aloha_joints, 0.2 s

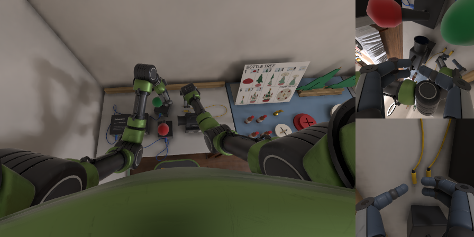R joints -14 16 61 -13 -46 -156, 572 -109 47, -13 1 -99, -99 5 13, 23, tips 0 -21 130, 12 20 130, -12 20 130. L joints -17 11 103 12 -95 -145, 470 5 273, -42 -41 -81, 88 3 -48, 13, tips 0 16 129, 12 -14 130, -12 -15 130. Torso joints 784. Base. Camera 90 -5 984, 37 -3 -93, -9 -100 0
[-0.293, 0.195, 1.791, 0.211, -1.655, -2.526, 0.11, 0.000, 0.016, 0.129, 0.012, -0.014, 0.130, -0.012, -0.015, 0.130, -0.249, 0.276, 1.058, -0.222, -0.796, -2.729, 0.19, 0.000, -0.021, 0.130, 0.012, 0.020, 0.130, -0.012, 0.020, 0.130, 0.784, 0.000, 0.000, 0.000]

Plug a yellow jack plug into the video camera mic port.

[-0.293, 0.194, 1.792, 0.211, -1.654, -2.526, 0.11, 0.000, 0.016, 0.129, 0.012, -0.015, 0.130, -0.012, -0.015, 0.130, -0.254, 0.287, 1.006, -0.236, -0.758, -2.713, 0.19, 0.000, -0.021, 0.130, 0.012, 0.020, 0.131, -0.012, 0.020, 0.131, 0.784, 0.000, 0.000, 0.000]
